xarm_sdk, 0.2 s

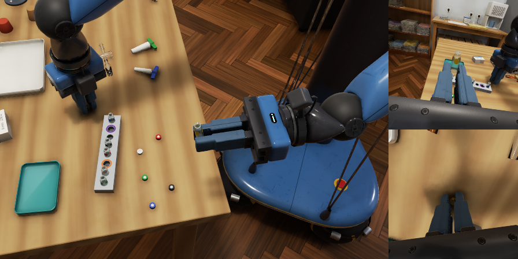R 444 -541 15, 0 0 -100, -87 50 0, 10. L 520 -262 159, 50 -86 -9, -87 -50 0, 11. Camera 817 -186 622, -54 -17 -82, -36 93 5
right.set_servo_cartesian([443.7, -540.8, 15.1, -179.9, -0.1, -119.9])
right.set_gripper_position(91)
left.set_servo_cartesian([520.2, -262.4, 159.0, -179.1, -84.8, -60.9])
left.set_gripper_position(98)

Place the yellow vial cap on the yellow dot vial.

right.set_servo_cartesian([443.9, -540.5, 27.7, -179.9, -0.1, -119.7])
right.set_gripper_position(0)
left.set_servo_cartesian([520.2, -262.4, 159.0, -179.0, -84.8, -61.0])
left.set_gripper_position(4)
